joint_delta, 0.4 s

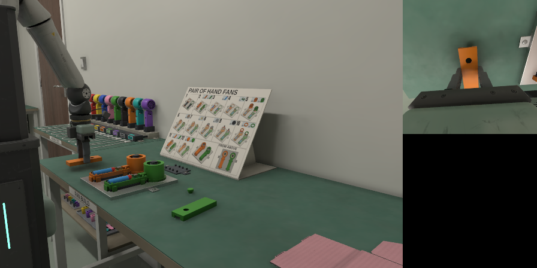R joints 37 18 -22 133 13 31 21, 237 -302 32, 0 0 -100, -100 0 0, 37. Torso joints 426. Base. Camera -834 82 304, 75 -64 -18, -65 -76 -1

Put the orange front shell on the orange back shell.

R560408440547442539427490 B500500500
